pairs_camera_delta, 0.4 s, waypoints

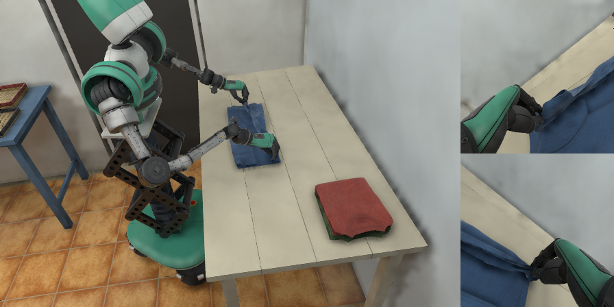R 173 -2 1371, 42 67 61, 90 -38 -21, 0, tips 15 41 125, 20 54 126, 5 51 126, -13 47 122, -28 49 110. L 69 -252 1620, 42 67 61, -90 38 21, 0, tips 14 -41 124, 21 -52 126, 2 -47 125, -13 -47 121, -27 -49 109. Base. Camera 1751, -11 -76 -65

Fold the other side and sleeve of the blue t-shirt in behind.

R: position x=-5 y=+5 z=+3 rotation rx=-0.2 ry=+0.3 rz=-0.3 thumb thumb_x=+4 thumb_y=+35 thumb_z=-18 index index_x=-1 index_y=-20 index_z=-9 middle middle_x=+0 middle_y=-11 middle_z=-6 ring ring_x=+0 ring_y=+1 ring_z=+0 little little_x=+0 little_y=+0 little_z=+0 | L: position x=-9 y=+13 z=+10 rotation rx=+0.0 ry=+0.5 rz=-0.6 thumb thumb_x=+5 thumb_y=-31 thumb_z=-16 index index_x=-2 index_y=+19 index_z=-8 middle middle_x=+3 middle_y=+9 middle_z=-5 ring ring_x=+0 ring_y=+0 ring_z=+0 little little_x=+0 little_y=+0 little_z=+0
